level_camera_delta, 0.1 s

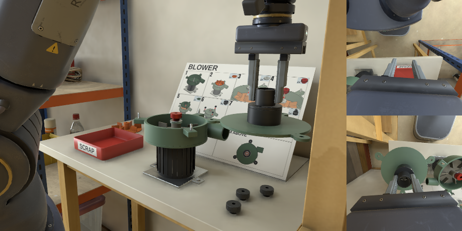R 168 77 500, 0 100 0, -85 0 53, 35. L -334 109 693, 0 100 0, -67 0 74, 42. Base. Camera 304, 0 23 97, 100 0 0

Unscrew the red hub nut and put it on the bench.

R500499500500500500490 L535490497500543500500 B500500500
